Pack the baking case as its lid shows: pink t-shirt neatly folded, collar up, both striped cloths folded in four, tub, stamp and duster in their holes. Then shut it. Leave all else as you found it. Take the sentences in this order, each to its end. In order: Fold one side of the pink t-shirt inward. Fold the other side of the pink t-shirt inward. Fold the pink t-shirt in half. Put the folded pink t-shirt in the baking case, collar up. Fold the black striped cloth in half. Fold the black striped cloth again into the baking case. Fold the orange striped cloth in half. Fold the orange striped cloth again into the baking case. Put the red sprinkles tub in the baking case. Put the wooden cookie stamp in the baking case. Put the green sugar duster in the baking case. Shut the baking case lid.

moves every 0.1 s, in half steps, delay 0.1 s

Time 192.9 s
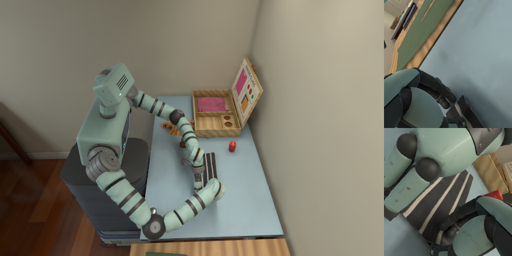C544 R534754399518598499504500600022t513522605i518557605m503557605e467712337 L514755399514599501496500600022t513478604i518443605m503443605e482708490

R497498500
R499500502 L499498502
R499502502 L499502502
R499502502 L499504502
R499502502 L498504503
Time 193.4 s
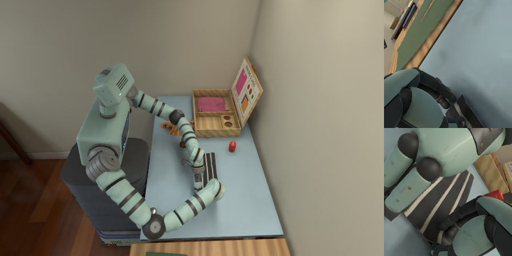C544 R535755399517598499504500600022t513522605i518557605m503557605e467713337 L514756399514599501496500600022t513478604i518443605m503443605e482709489

R499502502 L498504503
R499504502i500499500 Lt500499500i500501500m500502500
Rt500505499i500497499m500499500 Lt501495499i500503499
R500504503t500502500i500498500m500498500 L499504504t501489497i500507498m500504499
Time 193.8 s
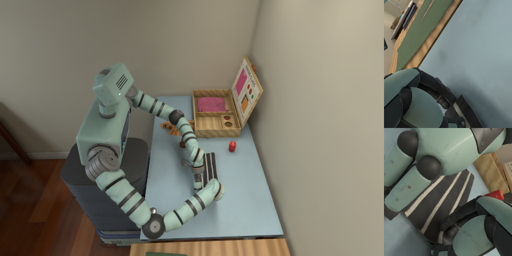C544 R535755399518598500503500600022t513522605i518556605m503557605e467713337 L514756399514599501496500600021t512477604i518444605m504443605e482709489

R499504504499500502500t500503499m500499500 Lt502484495i499511497m500505498
Rt501508498i500495499m500497499 L501502506
R499502502t501514496i500492498m500495499 Lm500503499
R499502502t501514496i500492498 L498500506t501495499m500502500
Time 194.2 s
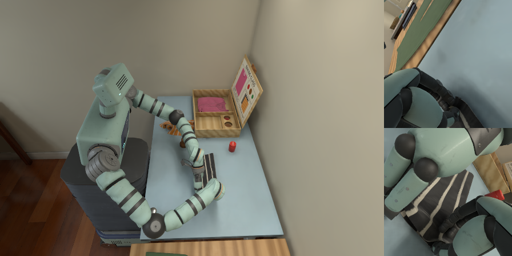C544 R535756399517599500503500600013t513528603i518551604m503555605e468713338 L514756399514599501496500600002t513465601i517452603m504448603e482709490

R498500503m500496499 Li500503499
R499500504t501506498i500496499m500497499 L498502506t501495499i500504499m500502500
R499500504t501506498 L498502506t501494499i500505499m500502500
R499500504i499496499m500498500 L498502506i500506499m500503500
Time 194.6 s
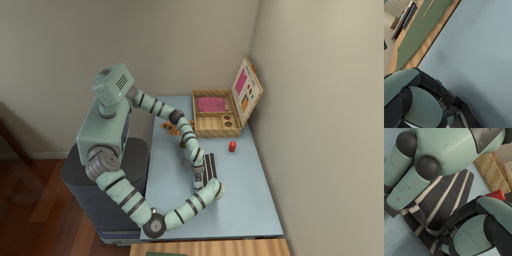C544 R535756400517599499503500600000t514535601i518546603m503550604e468713338 L514756400514599501496500600001t513464601i517451603m504450604e482709490

R499502504t501507498i499495499m500498500 L498504506t501494498
R499502504 L500504507t501493497i500508498m500503499
Rm500498500 L500504507m500503499
R500502503t501509497i500495498 L498504506i500509497
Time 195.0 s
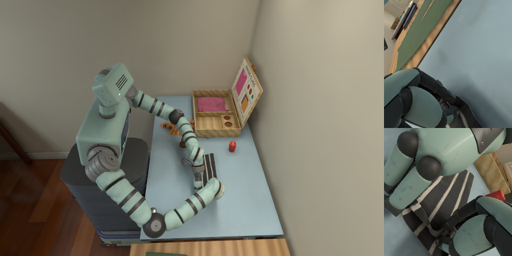C544 R535756400517599499503500600000t513535602i517545603m503548603e468713338 L514756400514599500496500600000t513464602i517452604m503452604e482709491

Ri500494498m500498500 L498504506t501492497
R500502503
hold
Rt501510496m500498499
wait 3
R499494504 L498494506
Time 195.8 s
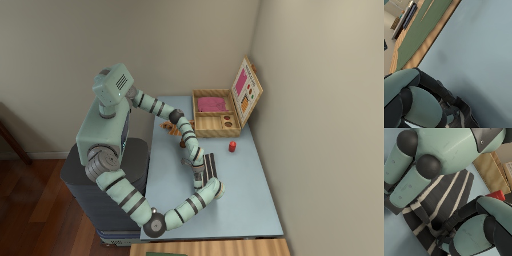C544 R535756401517599499503500600000t513535602i517545603m503546603e468713338 L514756400514599500496500600000t513464602i517452604m503453604e482709491

R500484507i500494498 L498484509
R500472510 L500472510
R497466510 L496466512t500496499i500505499m500500501
R496464515 L496466515t500500501i500503500m500499501
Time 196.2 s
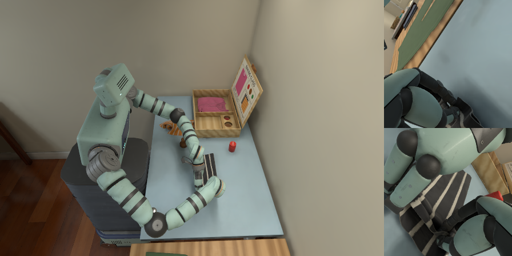C544 R535753402517599499503500600000t513536602i518546604m503545603e469712338 L514753402513599501496500600000t513464602i517452604m503453603e483708493

R497466518 L498468516
R498474516 L498472516t500498500i500504499
R499478514 L499478514m500501500
R498486509 L498486509t500497499
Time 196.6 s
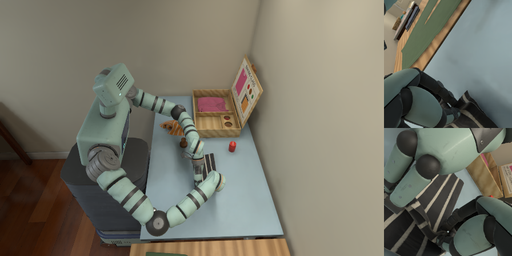C544 R535747405517599499504500600000t513536602i518546604m503545603e471709339 L514747405514599501496500600000t513465603i518453605m503453604e485705496

hold
Lm500501500
Li499504499
L497498500t500497499
R498504496 L498506493
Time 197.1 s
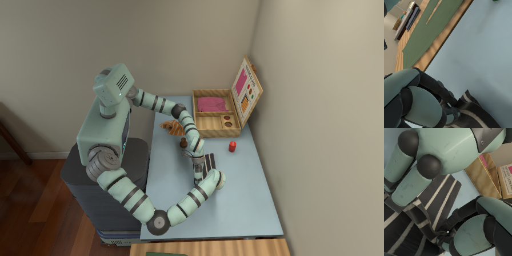C544 R535745406517599499503500600000t513536602i518546604m503545603e472708339 L514745406514599501496500600000t513465603i518453605m503454604e485704497

R497512488 L497512488t501496499
R497516485 L497514485m500501500
R497514488 L498514486
R497514490 L497516490i500504499
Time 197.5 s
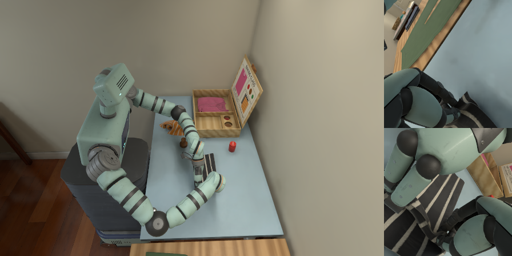C544 R535748403517599499503500600000t513536602i518546604m503545603e470709338 L514748403513599501496500600000t513465604i517453605m503454604e484705495

R498514493 L496516495
R499514494 L496514495i500505499
R498512496 L496514495t501495498i500505498
R497508498 L498510496t500497499i500503499
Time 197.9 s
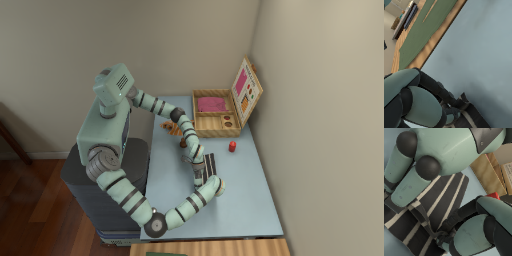C544 R535752401517599499503500600000t513536602i518546604m503545603e469711338 L514752401513599501496500600000t513465604i517454605m503454605e483707492

R497504498 L498504499t500502500i500499499m500498500
R498500499t501505498i499495498m500500501 L497500500t500505501i500497500m500496501
R498498499t500497501i499502500m500504501 L497498500t500505501i500497500
R498498499t500491502i500506501m500507502 L498498499t500508501i500494501m500495501
